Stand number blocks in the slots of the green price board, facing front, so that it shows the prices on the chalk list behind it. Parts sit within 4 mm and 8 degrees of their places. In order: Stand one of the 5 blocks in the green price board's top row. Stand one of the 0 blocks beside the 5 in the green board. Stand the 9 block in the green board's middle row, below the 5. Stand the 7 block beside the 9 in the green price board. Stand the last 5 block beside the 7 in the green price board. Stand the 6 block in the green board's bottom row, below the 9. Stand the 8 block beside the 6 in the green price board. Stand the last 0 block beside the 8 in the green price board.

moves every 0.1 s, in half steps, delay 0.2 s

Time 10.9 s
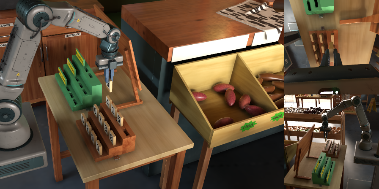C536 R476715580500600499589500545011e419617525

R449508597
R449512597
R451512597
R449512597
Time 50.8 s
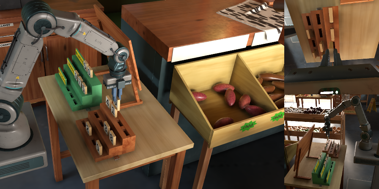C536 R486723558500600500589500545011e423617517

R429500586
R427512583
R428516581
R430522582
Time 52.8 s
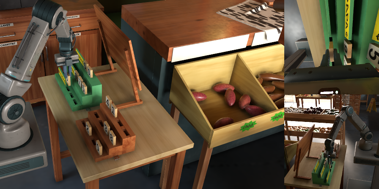C536 R419749632500600500589501545011e420634564

hold
hold
R500516498
R500534498
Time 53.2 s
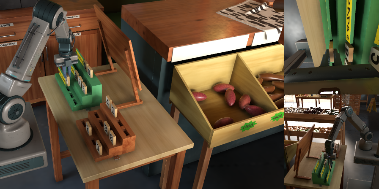C536 R418750633500600500589500545011e419634565

R500542498
R500536500
R500532500
R500530500
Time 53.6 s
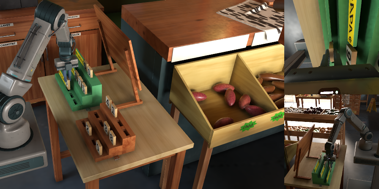C536 R418756633499600500589501545011e420637568

R500520500
hold
hold
hold
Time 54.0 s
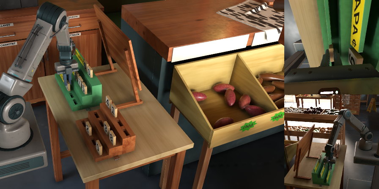C536 R418761633500600500589501545011e421640571

hold
R500500500500500500511
hold
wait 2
R500484498
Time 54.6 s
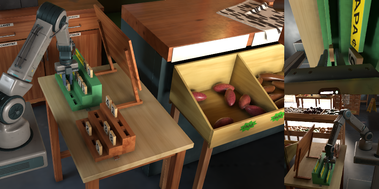C536 R418761633500600500589500545022e421640571

R500458498
R506432489
R517422472
R531428450
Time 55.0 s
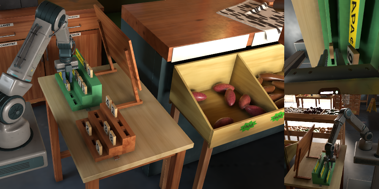C536 R418756632500600500589500545022e421638569

R546442429
R553458413
R558470406
R558478404
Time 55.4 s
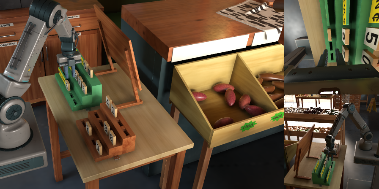C536 R426742622500600500589500545022e420628556

R560484405
R561490403
R561494403
R558496404
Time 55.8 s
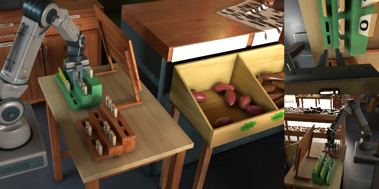C536 R438738602500600500589500545022e419621541

R558496404
R560500405
R561502403
R561504403
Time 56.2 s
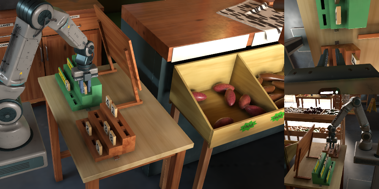C536 R450737583500600500589500545022e418617530

R559506402
R560508405
R560508405
R560510405
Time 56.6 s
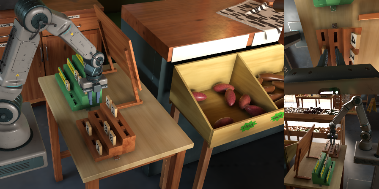C536 R463738564500600500589500545022e419616522

R558514404
R556516408e533512459
R555518412e533514459
R547518425
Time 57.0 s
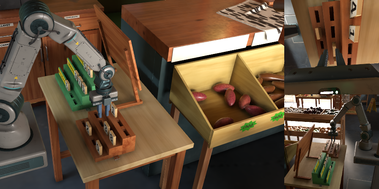C536 R476741544500600500589500545022e423617515

R536520441
R524516463
R511508482
hold
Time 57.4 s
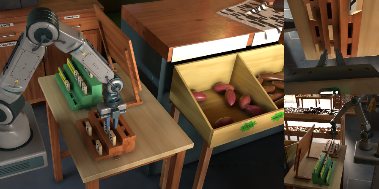C536 R485744530500600500589500545022e429620508

hold
hold
R502518500
R500536500
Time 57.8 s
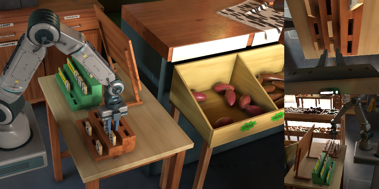C536 R485745529500600500589500545022e431621507

R500542500
R500532500
R500520500
R500512500
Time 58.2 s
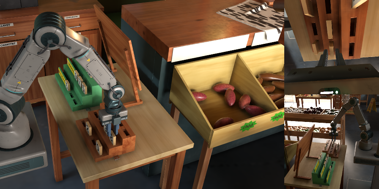C536 R486751529500600500589500545022e435623507

R500504500
hold
R500498500500500500478
R500500500
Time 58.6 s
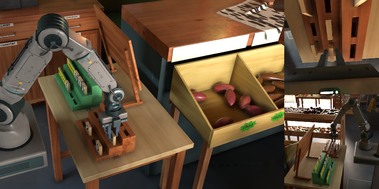C536 R486754529500600500589500545022e437625507

hold
hold
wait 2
R500474500
R498444502
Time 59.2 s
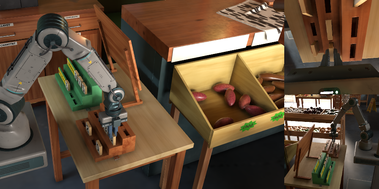C536 R486753529500600500589500545011e437625507

R494416509
R487406520
R472410544
R457424564
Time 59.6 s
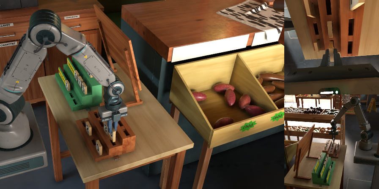C536 R485741530500600500589500545011e426619507

R445448584
R440468593
R437488597
R437498597
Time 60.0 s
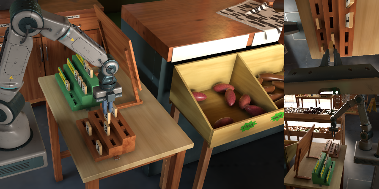C536 R477728541501600500589500545011e415614511

R437508597
R437514599
R437520597
R437524597
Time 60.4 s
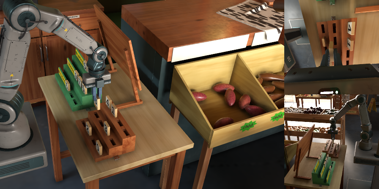C536 R464727561500600499589500545011e411613517

R440528595
R440530595
R440532595
R438536593
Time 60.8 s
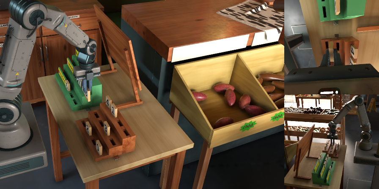C536 R451732580500600499589500545011e415615525

R440538593
R442540592
R445540586
R448542579
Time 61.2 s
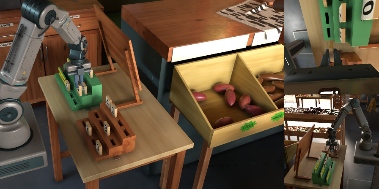C536 R438739599500600499589501545011e421620537

R457538562
R470532546
R484518524
hold
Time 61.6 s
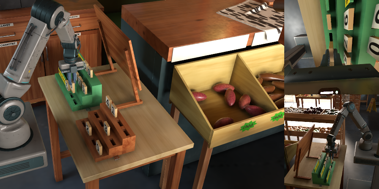C536 R427747615500600499589501545011e423627552

hold
hold
hold
R502516502
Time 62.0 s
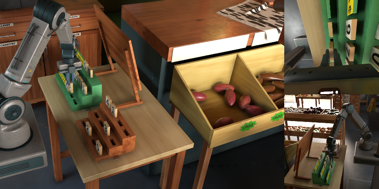C536 R425750618500600500589500545011e423629555

R502534502
R502542502
R500538500
R500532500500500498500
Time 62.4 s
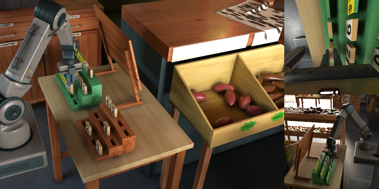C536 R425753618499600500589501545011e424631557

R500530500
R500520500
hold
hold
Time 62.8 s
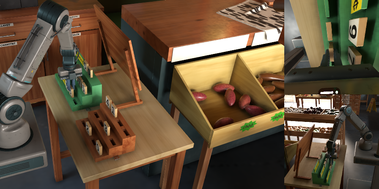C536 R425760619500600500589500545011e425634561

R500500500500500500511
hold
hold
hold
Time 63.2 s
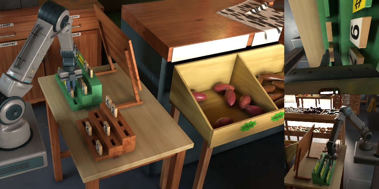C536 R425761619500600500589500545022e425635562

R500494500
R500470500
R502444498
R507424483
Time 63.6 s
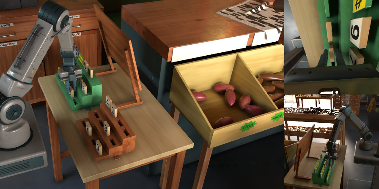C536 R425760619500600500589500545022e425634561

R516418466
R526430439
R536448419
R542468406
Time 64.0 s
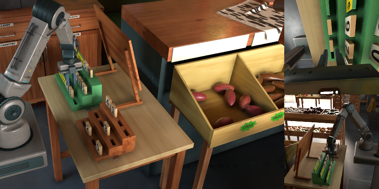C536 R427747616500600500589500545022e422627552

R545480402
R545492400
R547498398
R547504398
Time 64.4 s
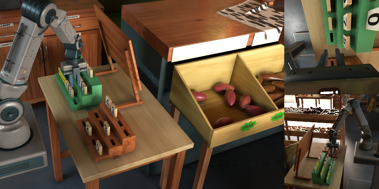C536 R435739598500600500589500545022e419619537

R547506398
R545510400
R545512400
R545516400500500502500
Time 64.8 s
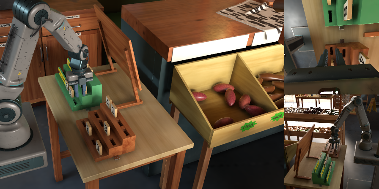C536 R445740578500600500589500545022e416616526

R545518400
R547520400
R547522402
R545524402e527510460
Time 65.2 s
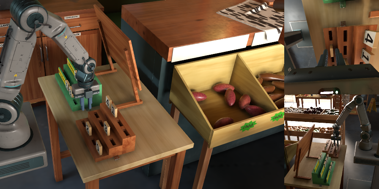C536 R455743558499600500589500545022e416615518

R543526402e532512457
R542526406
R538526415
R532526432
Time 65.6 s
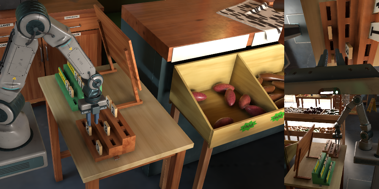C536 R464748538499600500589500545022e422617510

R522524451
R512514474
hold
hold
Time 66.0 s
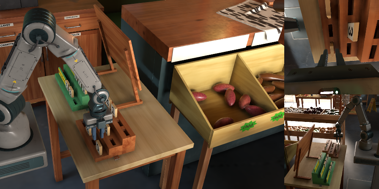C536 R471753523500600500589500545022e428620504

hold
R500500500
R500510500
R500528500
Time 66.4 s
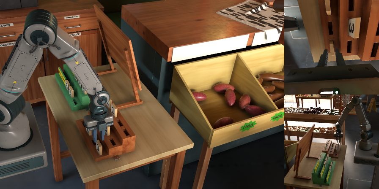C536 R472754522500600500589500545022e429620503

R502538500
R502538500
R500526500
R498516500
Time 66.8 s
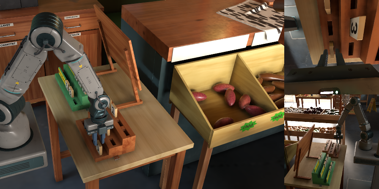C536 R472759522500600500589500545022e433622504

R500506500
R500502500
hold
R500500500500500500478
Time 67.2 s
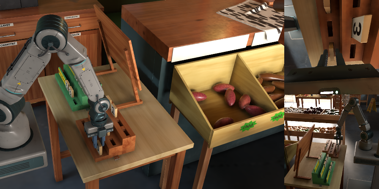C536 R472762522500600500589500545022e436625505

hold
hold
hold
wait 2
R500472500
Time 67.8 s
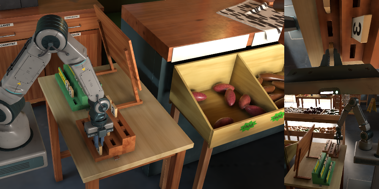C536 R472762522500600500589500545011e437625505

R497446504
R488430526
R475436555
R464448581
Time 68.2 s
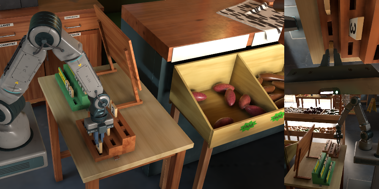C536 R472755523500600500589500545011e432622504

R456462594
R455474600
R455482602
R454490604
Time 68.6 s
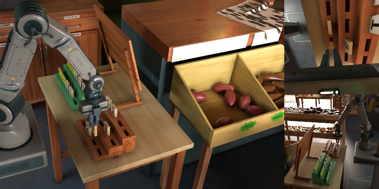C536 R464745539500600500589500545011e420616510

R452494604500500500500
R453500602
R452502604
R454506604
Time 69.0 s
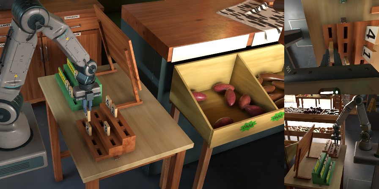C536 R454743560500600499589500545011e417615518

R454506604
R453510602
R453512602
R457514598
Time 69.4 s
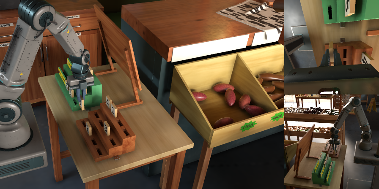C536 R444744581500600499589500545011e420618528

R461516589
R468518572
R475518553
R487512528
